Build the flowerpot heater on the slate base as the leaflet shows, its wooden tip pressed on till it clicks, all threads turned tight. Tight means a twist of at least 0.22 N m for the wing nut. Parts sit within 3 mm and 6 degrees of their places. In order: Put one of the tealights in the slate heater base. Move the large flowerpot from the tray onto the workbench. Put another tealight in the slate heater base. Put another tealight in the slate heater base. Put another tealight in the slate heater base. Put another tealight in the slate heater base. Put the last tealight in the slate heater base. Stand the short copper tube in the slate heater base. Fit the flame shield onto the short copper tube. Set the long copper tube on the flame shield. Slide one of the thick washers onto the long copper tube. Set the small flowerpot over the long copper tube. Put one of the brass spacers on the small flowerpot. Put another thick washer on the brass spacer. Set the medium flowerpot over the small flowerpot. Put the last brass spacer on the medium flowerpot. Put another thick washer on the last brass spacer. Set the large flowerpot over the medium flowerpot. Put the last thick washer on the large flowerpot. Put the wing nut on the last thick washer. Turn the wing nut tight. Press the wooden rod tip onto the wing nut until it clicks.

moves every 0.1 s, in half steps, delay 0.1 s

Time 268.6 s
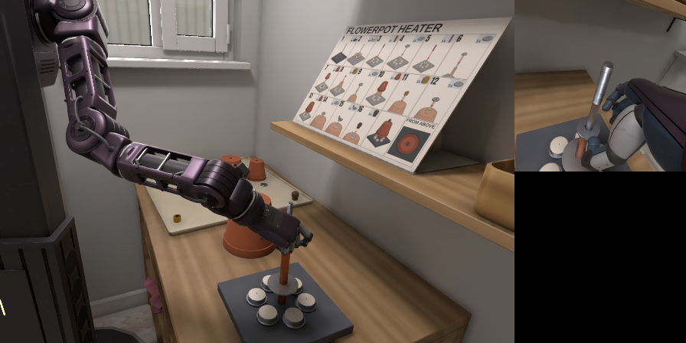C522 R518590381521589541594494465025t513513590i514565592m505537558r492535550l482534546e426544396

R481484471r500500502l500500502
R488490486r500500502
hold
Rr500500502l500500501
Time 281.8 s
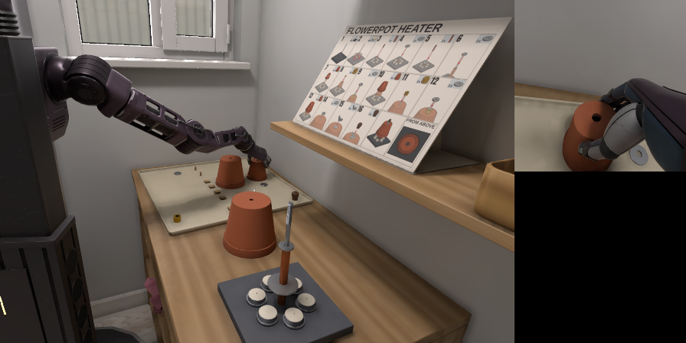C522 R505617570492587549599500516055t513509605i517577607m503576605r490574602l477575592e451568486

R496474498
R499462494
R498458485501502502500
R499460462501504502500
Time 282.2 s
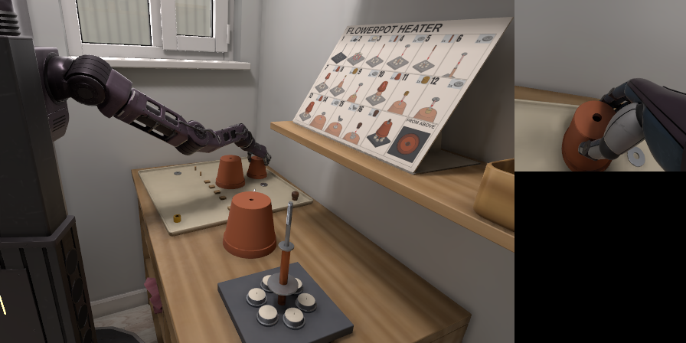C522 R505613569492587549599500516055t513509605i517577607m502576605r490574602l477575592e452568484

R499466434501508502500e534512423
R501470409499512503500
R501470396500514504500
R500470390500514504500
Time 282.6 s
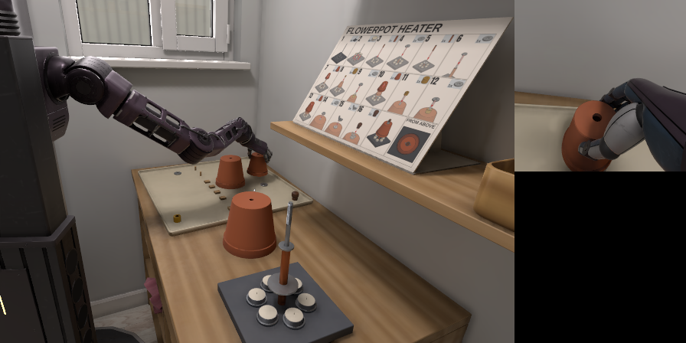C522 R505606557494586550599501510055t513509605i517577607m502576605r490574602l477575592e458571470

R500470387499514503500
R501470389499516503500t499519497m502486498
R504470390499516503500
R503472388500516504500
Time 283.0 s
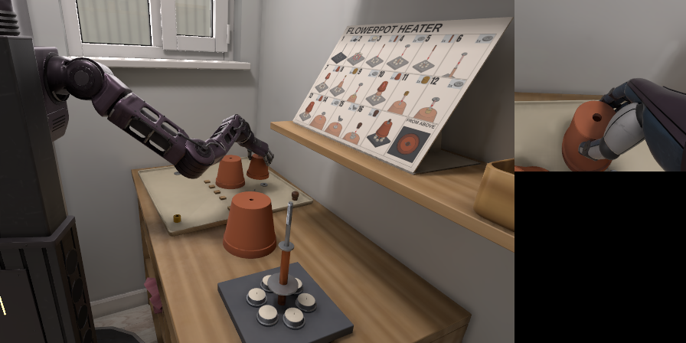C522 R506600534497586551600503499055t513509605i517577607m503576605r490574602l477575592e460573449

R503472388500516504500e494492412
R502472391499516503500e504466401
R504472390499516503500e508446397
R502472391499516503500e498452403
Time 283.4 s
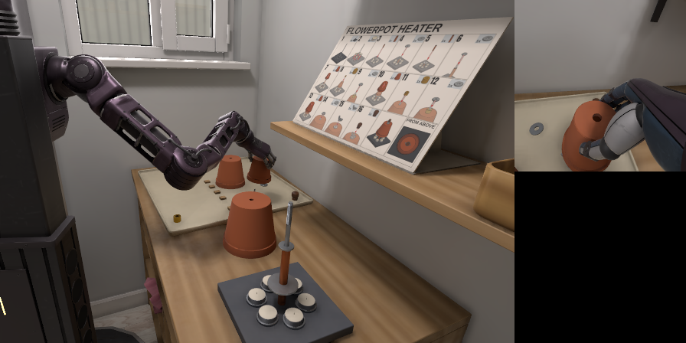C522 R507594511501586551599506488055t512509605i517577607m504577605r490574602l477575592e459571429

R502472393499514503500e481470414
R501476409499512503500
R501480433499510503500
R502488460t501520497
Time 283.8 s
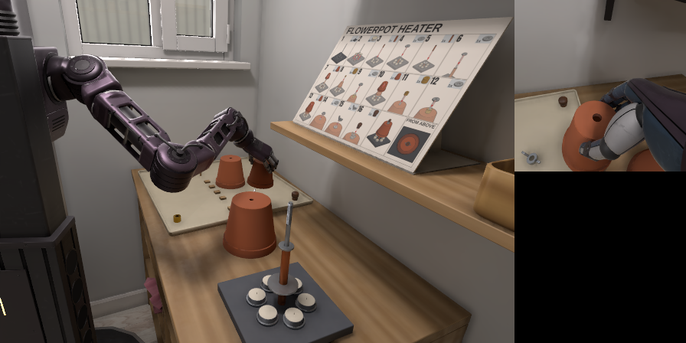C522 R508588489505586551597507478055t512509605i517577607m504577605r490574602l477575592e456565411

R501496481498504501500
hold
hold
hold
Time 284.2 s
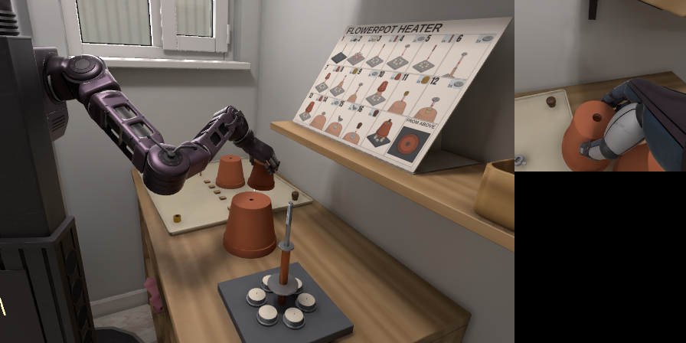C522 R509587484506586550596508475055t512509605i517577607m504577605r490574602l477575592e454564408

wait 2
R498498504
hold
R498498504
hold
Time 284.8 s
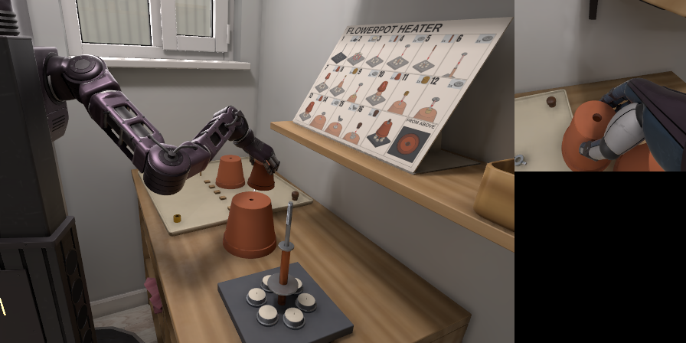C522 R509587484506586550596508475055t512509605i517577607m504577605r490574602l477575592e454564408

hold
Rt502520497m500486498r499500500
hold
R497500502
Re499494498
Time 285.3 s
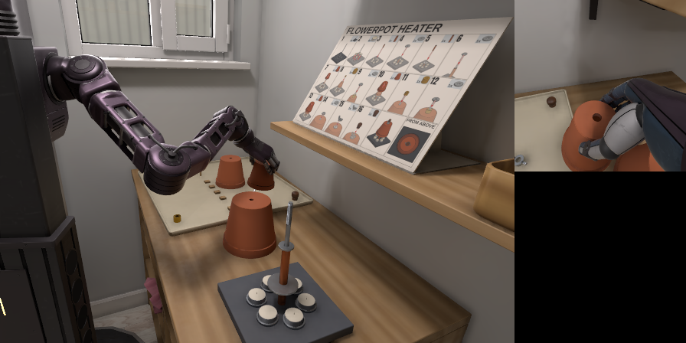C522 R509587484506586550596508475055t513509605i517577607m503576605r489574602l477575592e454564408

hold
Re496488500
R498500501e493488499
Re491484500
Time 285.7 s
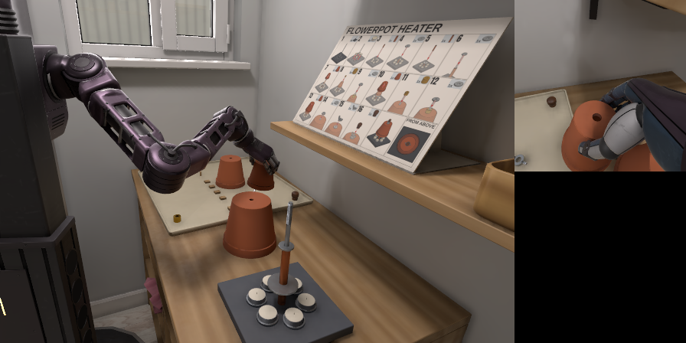C522 R509587484506586550596508475055t514509605i517577607m503576605r489574602l477575592e454563408

Re491484500
Rt500519497i501496501r501500500e491480500
Re491478500
Rt499521496i500493500m501484498r500498500l500498500e489476501
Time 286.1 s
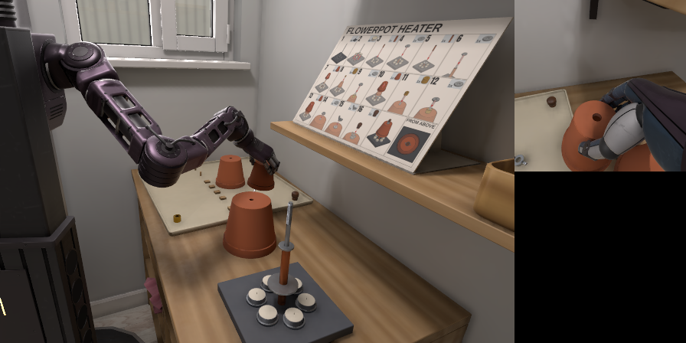C522 R509587484506586550596508475055t514509605i517577607m503576605r489574602l477575592e452559409

Re489476501
Re489474504
Re489472504
Rt501522497r501497500e489472504
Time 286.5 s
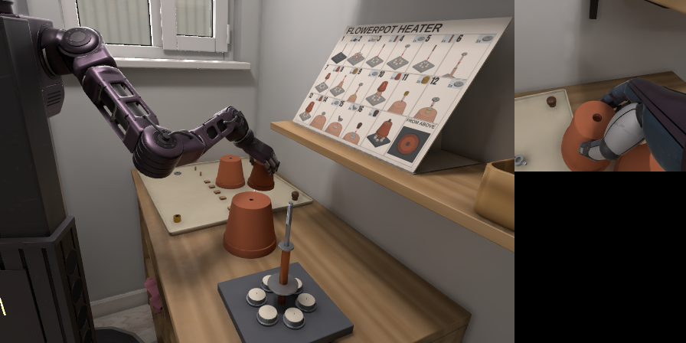C522 R509588484506586550596508475054t513509604i517576607m503576605r489573602l477573592e450554409

Re490474506
Re490474506
Re491474508
Re489474509
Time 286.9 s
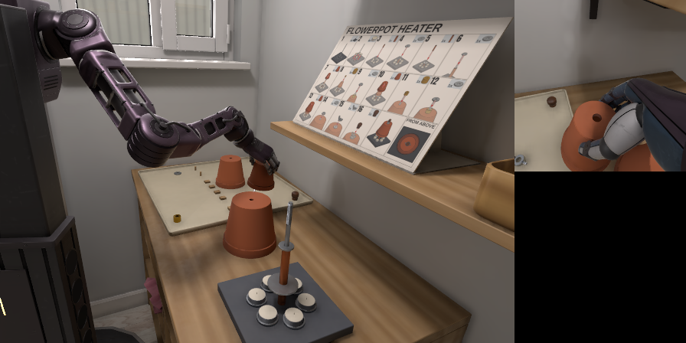C522 R509588484506586550596508475054t513509605i517576607m503576605r490572602l477573592e447549410

Re489472509
Re490470510
R498496501502500499500e490470510
Re491470512
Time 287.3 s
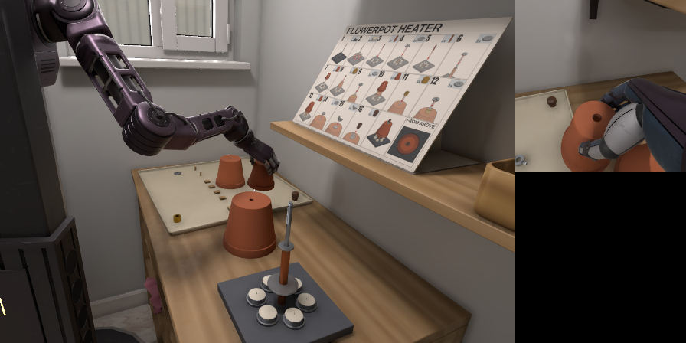C522 R509588484506586550596508475054t513509605i517576607m503576605r490572602l477573592e445543412

Re492470514
Re494472513
Re495476512
Re497480511
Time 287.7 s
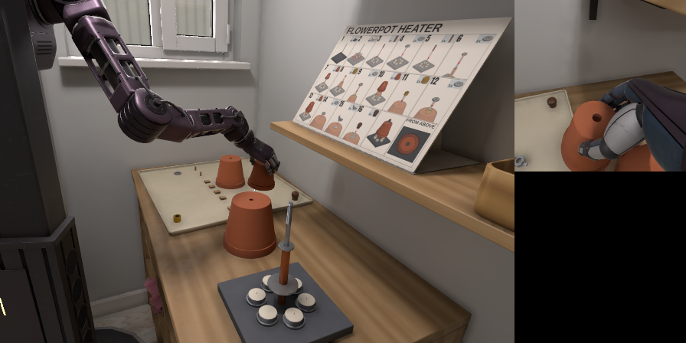C522 R509587484506586551597508475054t513509605i517576607m503576605r490572602l477573592e443537414

Re496484509
R497496502e498488508
Re499490507
hold
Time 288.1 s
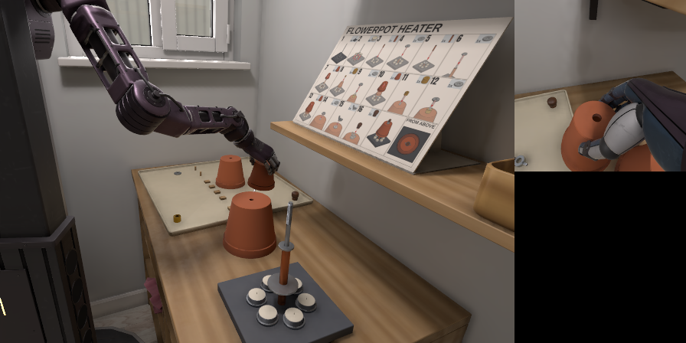C522 R509588484506586551597508475054t513509605i517576607m503576605r490572602l477573592e442533416

R498496501
hold
hold
R497486483500502500500
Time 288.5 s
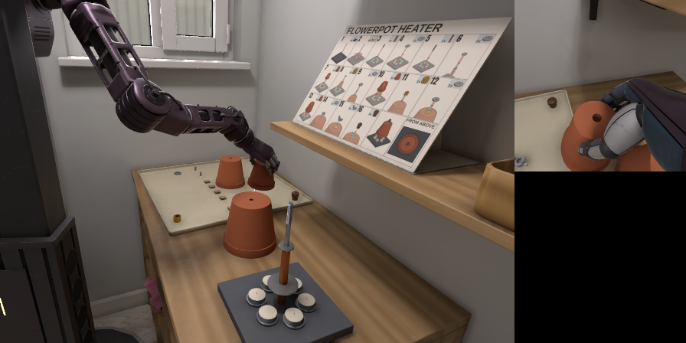C522 R509587484506586551597508475054t513509605i517576607m503576605r490572602l477573592e442533416

R497472463500504500500
R497458437497506499500
R498446420497508499500
R498440411499510498500e484454431
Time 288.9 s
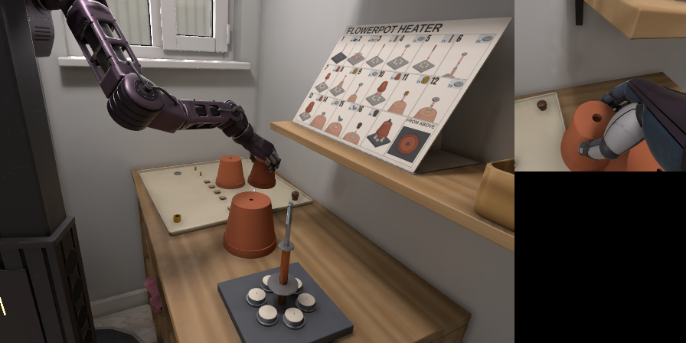C522 R509581475508587549596508472054t513509605i517576607m503576605r490572602l477573592e440530410

R499438409499510498500e479452431
R498438407499510498500t499522496m502485498r500498500e463468443
R499440409499510498500e452488456
R499438409499510498500e456478456
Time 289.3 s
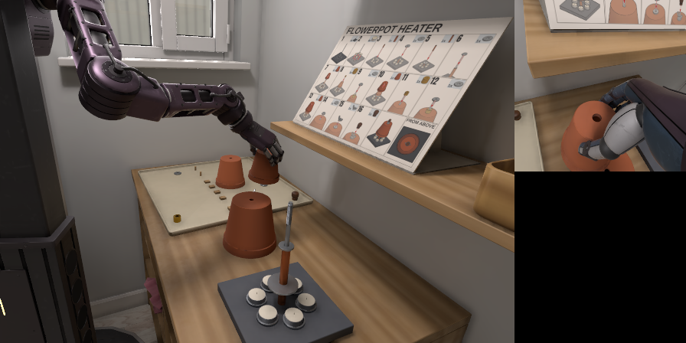C522 R509568455512587548593507465054t513509605i518576607m504576605r490572602l477573592e434522396

R498438407499510498500e462472457
R500440406497510499500e459484468
R501442405497510499500e455500482
R500448403499510498500e458510491
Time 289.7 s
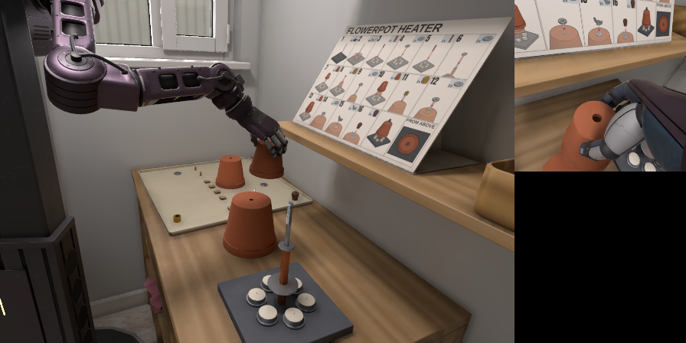C522 R510556435516587546591506458054t512509605i518576607m504576605r489572602l477573592e425518387

R503456400499510498500e462516498
R504464394498512497500t501522496e472520507
R506472393498514497500e480524514
R505482391498514497500e490526519
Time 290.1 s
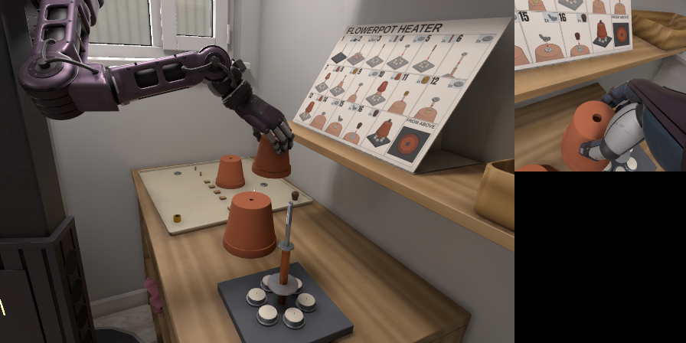C522 R511547413521587544587504451054t512509605i518576607m504576605r489572602l477573592e417521387

R508490392498514497500e498516513
R509496391498514497500e507506508
R509500391498514497500e514500504
R510500393498514497500e521498504
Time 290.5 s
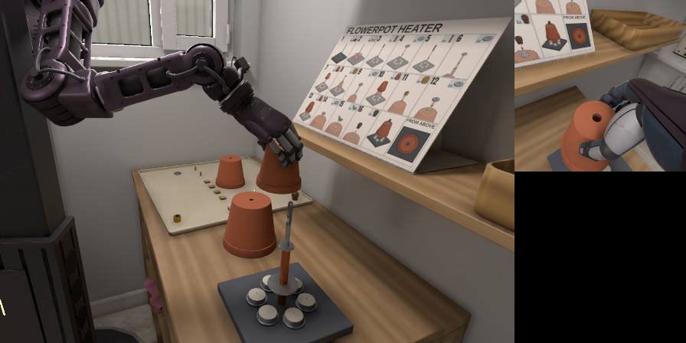C522 R513546389527587542582503443054t512509605i518576607m504576605r489572602l477573592e416524389

R510500400498514497500e524494502
R508500424498512497500t502522496
R504500447496508498500
R501498474
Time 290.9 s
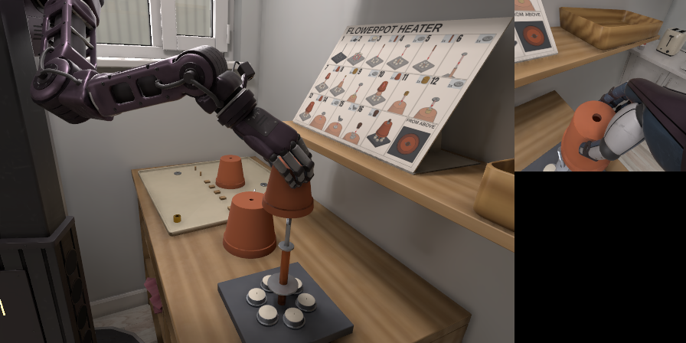C522 R515547370531586539577501436054t513509605i518576607m504576605r489572602l477573592e420523389

R499496494
hold
R498496504500502500500
hold
